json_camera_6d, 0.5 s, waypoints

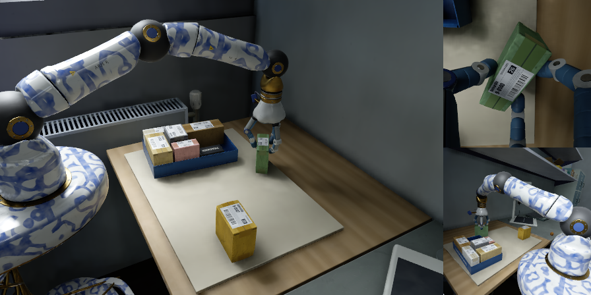R 134 -9 1053, -2 85 53, 99 8 -8, 46, tips 0 -33 146, 26 16 145, -25 16 145. Base. Camera 636, 2 -85 -53
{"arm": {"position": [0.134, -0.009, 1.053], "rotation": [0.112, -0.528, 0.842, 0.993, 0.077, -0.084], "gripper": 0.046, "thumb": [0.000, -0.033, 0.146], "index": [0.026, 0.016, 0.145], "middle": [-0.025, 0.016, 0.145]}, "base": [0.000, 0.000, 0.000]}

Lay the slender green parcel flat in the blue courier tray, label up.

{"arm": {"position": [0.102, -0.082, 1.030], "rotation": [-0.027, -0.535, 0.844, 0.999, 0.001, 0.032], "gripper": 0.030, "thumb": [0.000, -0.023, 0.143], "index": [0.020, 0.010, 0.143], "middle": [-0.020, 0.008, 0.143]}, "base": [0.000, 0.000, 0.000]}
